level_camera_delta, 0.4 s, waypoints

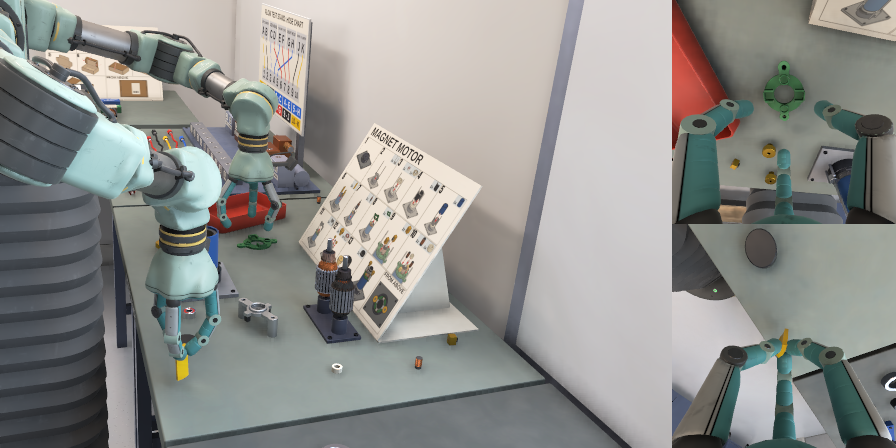R -170 513 830, 0 100 0, 81 0 -58, 5, tips 0 -11 147, 8 6 146, -9 6 146. L -139 517 1349, -1 100 0, 86 1 -50, 78, tips 0 47 146, 41 -23 147, -41 -24 146. Base. Camera 1378, 3 36 93, 100 -8 0

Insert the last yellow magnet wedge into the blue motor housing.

R500497500500500500495t500503499i499497499m502498499 L501510502500499499499t500500500i500500499m500500500 B500500500
